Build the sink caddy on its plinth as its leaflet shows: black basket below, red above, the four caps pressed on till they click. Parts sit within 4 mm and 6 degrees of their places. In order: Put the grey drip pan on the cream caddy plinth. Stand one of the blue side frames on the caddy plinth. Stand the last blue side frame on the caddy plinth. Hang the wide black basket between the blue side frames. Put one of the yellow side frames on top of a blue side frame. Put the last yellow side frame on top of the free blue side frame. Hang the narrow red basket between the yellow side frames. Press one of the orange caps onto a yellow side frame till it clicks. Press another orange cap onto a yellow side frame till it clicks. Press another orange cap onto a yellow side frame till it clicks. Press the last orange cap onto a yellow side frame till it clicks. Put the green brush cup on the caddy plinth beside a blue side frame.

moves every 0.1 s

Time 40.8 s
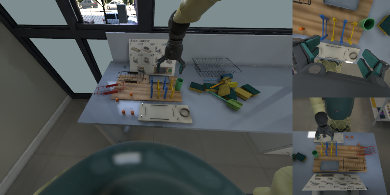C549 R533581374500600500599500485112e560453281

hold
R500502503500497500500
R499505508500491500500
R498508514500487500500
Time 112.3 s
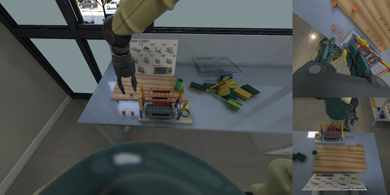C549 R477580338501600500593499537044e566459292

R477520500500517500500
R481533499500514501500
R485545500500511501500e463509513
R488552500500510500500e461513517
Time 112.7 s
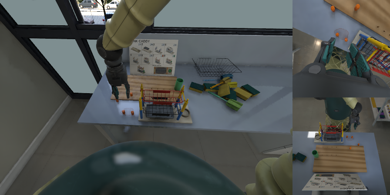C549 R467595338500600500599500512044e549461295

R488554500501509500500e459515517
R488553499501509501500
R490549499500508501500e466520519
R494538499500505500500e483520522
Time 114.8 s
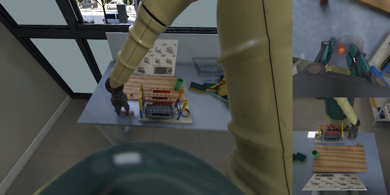C549 R461635338500600500600500496044e531481317

R500500500500500500460
R500500500500500500460
R500500500500500500468
hold
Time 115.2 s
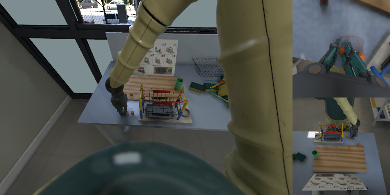C549 R461635338500600500600500496014e530482317

hold
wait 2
R501492499
R502482499
R507468498
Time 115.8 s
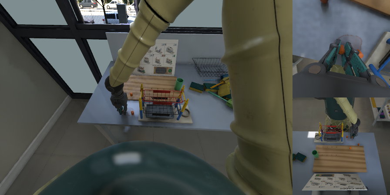C549 R462632338500600500600500496014e533479316

R512458496e535479484
R517453494e542478482
R520452493e543478479
R520451494e543480477
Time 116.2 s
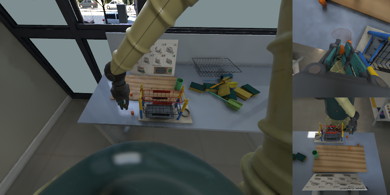C549 R468612336500600501600500496014e549469307

R520452494e543483477
R520452493e542485476
R520452494e541486474
R519455493e537489476
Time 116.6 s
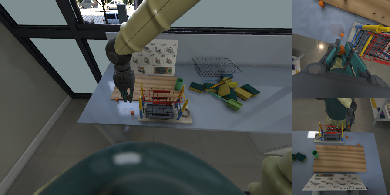C549 R477590333500600501600500496014e568462296

R519461494
R518473494
R518485494
R518493494
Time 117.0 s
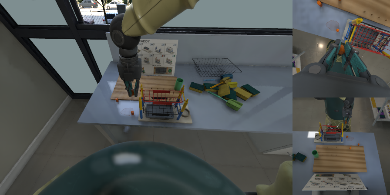C549 R486578330500600500600500496014e580459288

R518498494500500500500e520501492
R514504495
R509508498
R503506499
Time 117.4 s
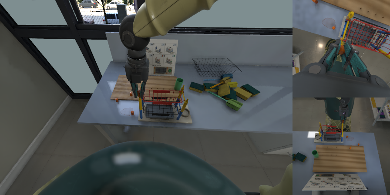C549 R492579328500600500600500496014e586460285

hold
hold
hold
R500500500
hold
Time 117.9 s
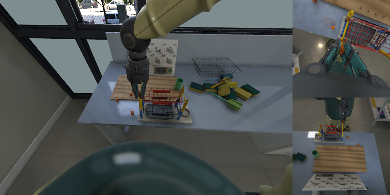C549 R492579328500600500600500496014e586459285

hold
R500501500
R500502499
R500503499
R500504499
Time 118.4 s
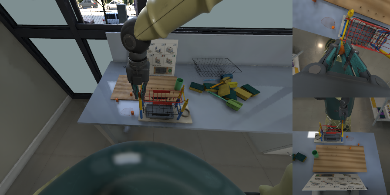C549 R492580328500600500600500496014e586459285

R499505500
R499506500
R500506500
R500505500
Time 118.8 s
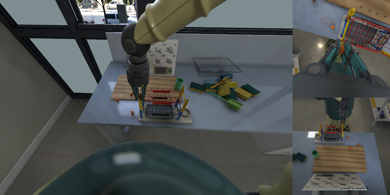C549 R492583328500600500600500496014e584460286

R500505500
R500505500
R500505500
R500505500
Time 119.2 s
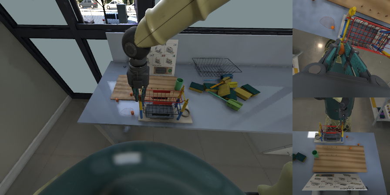C549 R492585328500600500600500496014e583460287

R500506500
R500506499
R500506499
R500507500e498502506
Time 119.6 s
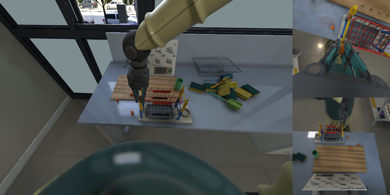C549 R492587328500600501600500496014e582460288

R500510500
R500500501
hold
hold
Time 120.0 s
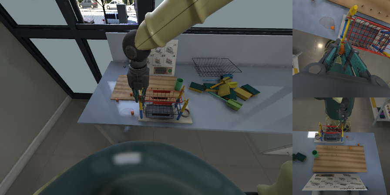C549 R492587328500600500600500496014e583460289

hold
hold
hold
R500500500500500500521
R500500499
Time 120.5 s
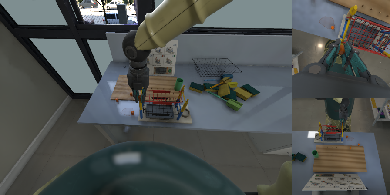C549 R492587328500600500600500496021e583460289

hold
hold
hold
hold
R500492500
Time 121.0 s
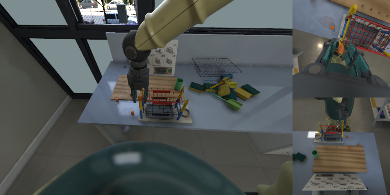C549 R492587328500600500600500496036e583460288

R499483500
R498478501500505500500
R496479502500509500500e501495489
R496487502e507503501
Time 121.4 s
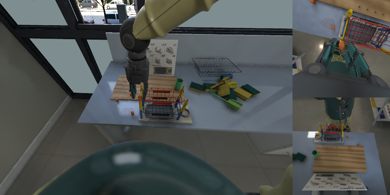C549 R491579328500600500599500489036e584458284

R499496500500502500500e515511514
Re518515520
Re518517521
R499500500e517519521
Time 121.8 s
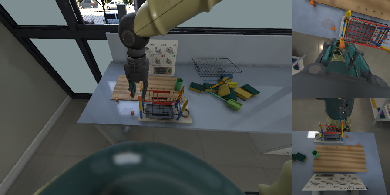C549 R491578328500600500599500488036e591464291

Re516519521
Re516520521
Re515521521
Re515522521
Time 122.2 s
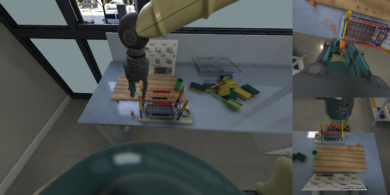C549 R491577328500600501599500488036e598473300

R498499501500504500508e508514514
R495498502499512500500e495500502
R491497503500517500500e487491495
R490497503500519500500e485488493
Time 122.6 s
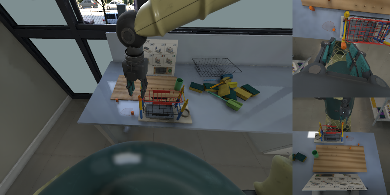C549 R489577329500600500596500473044e598474302

R492499504500519500500e484488493
R493500504500519500500e484489493
R492500503500519500500e484489492
R492500503500519500500e483489492
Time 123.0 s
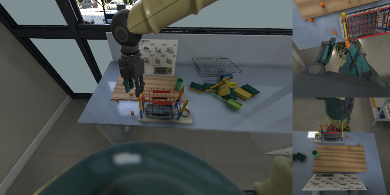C549 R486576331500600500584500446044e591469299

R492501504500519500500e482490493
R492501504500518500500e483490493
R492501504500518500500e482490492
R491500504500519500500e482490491
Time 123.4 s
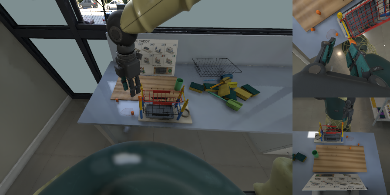C549 R482577332500600500565500424044e583465296

R492501503500519500500e482491492
R492501503500519500500e482491492
R492504504500517500500e481493493
R493509503500515500500e481495496
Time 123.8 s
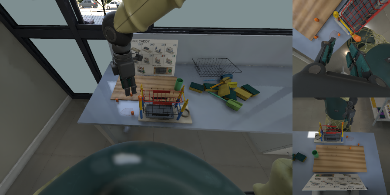C549 R478578334500600500542500409044e574461293

R494518503500515500500e479497500
R494530503500515500500e471497502
R494534502501513500500e466497500
R495529502501510500500e471499501
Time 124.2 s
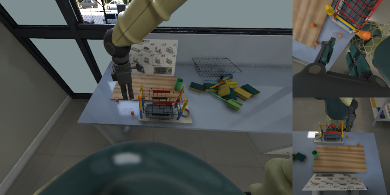C549 R476589335500600500521500402044e562460293

R496531501500510500500e472502506
R495541502500512501500e466507511
R495544502500511500500e465509513
R496536501501508500500e472509511
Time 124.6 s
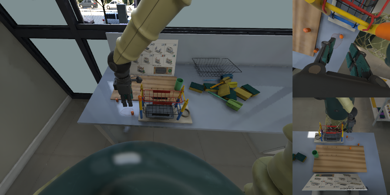C549 R474606336500600499504499400044e548462297

R498531501501506500500
R499533501500504500500
R498532501500503500500
R499526500
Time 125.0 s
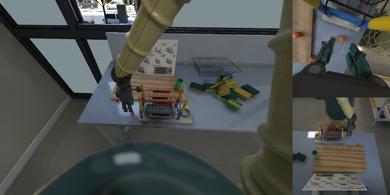C549 R473620337501600499497499400044e537467302

R500515499e491506506
R500506499
R500501500
hold
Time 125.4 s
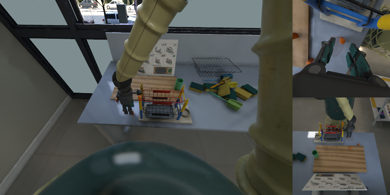C549 R473625337500600500497500400044e534469304

hold
hold
Re504501503
Re511503508
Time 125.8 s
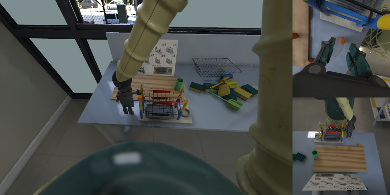C549 R473624337500600500497500400044e535469304

Re515506511
R501502500e513506511
R500506500e502504506
R500511500e490503502
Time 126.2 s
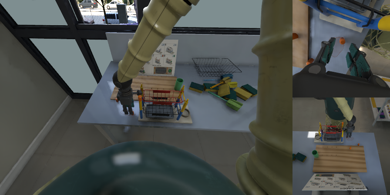C549 R473626337500600500497500400044e539472308

R499517500e485506504
R500520500e485508507
R500518500
R500513500
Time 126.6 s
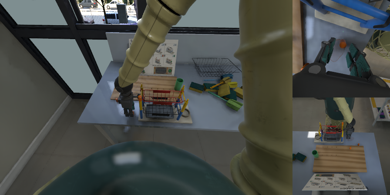C549 R473634337500600500497500400044e533475311

R500507500
hold
hold
R500499499500501501460
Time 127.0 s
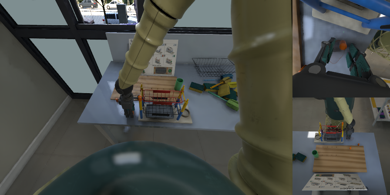C549 R473635337500600500497500400044e531476311

R500499499500501500460
R500500500500500500460
R500500500500500500477
hold
R500500500
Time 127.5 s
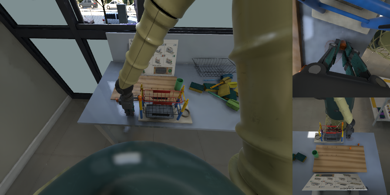C549 R473635337500600500496500400018e531475311

hold
hold
R500492500
R500481500
R502467500e526485488
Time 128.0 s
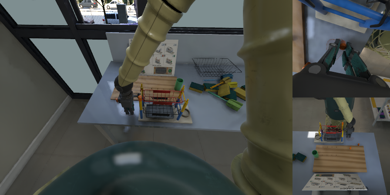C549 R473629337500600500496500400018e534473309

R502458500e533483485
R502461500e528484485
R502469499e515485482
R503467500e511482476
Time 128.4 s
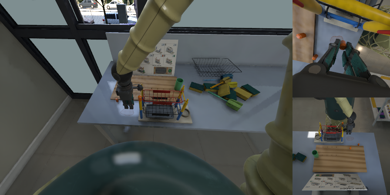C549 R474613336500600500496500400018e544466302

R504459499e519482476
R507452498e530484477
R509453499e533486477
R509461500e527490482
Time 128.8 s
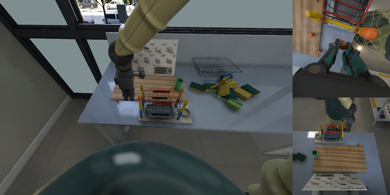C549 R477595336500600500496500400018e556458291

R507470499e521493486
R511470499e523493484
R517466498e529493481
R523471496e531494481
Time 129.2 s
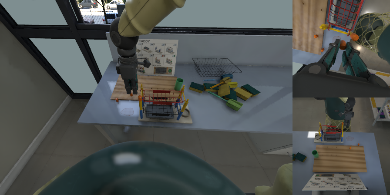C549 R484579335500600500496500400018e567455283

R527482495e535499489
R530492496e536502493
R534498496e533502490
R541501493e536502484
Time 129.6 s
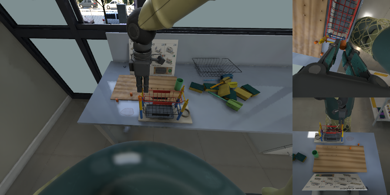C549 R498576333499600500496500400018e582455278

R549500491e542503479
R554500491e545505476
R555501492e545507475
R554501492e544509473
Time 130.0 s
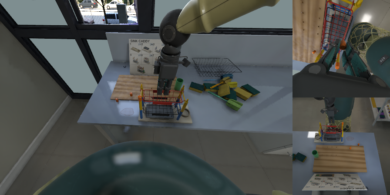C549 R522576330499600500496500400018e603458268

R553501492e543511472
R552503492e541513473
R547504493e536513475
R532507495e523509484
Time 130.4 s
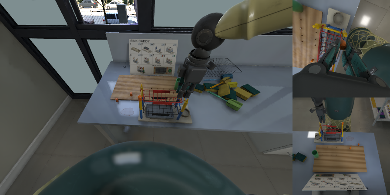C549 R543578327499600500496500400018e622464257

R516508497e510504494
R505505499e502500499
Re499499500
R500500500
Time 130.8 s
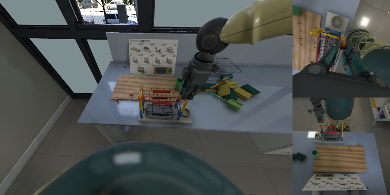C549 R546580326500600500496500400018e624465255

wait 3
R500500500
R500500499
R500501499
R501501499
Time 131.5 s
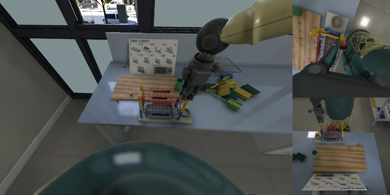C549 R546580326500600500496500400018e625465255

R500502499501499499500
R500504499
R499505500500500500500
R500506500
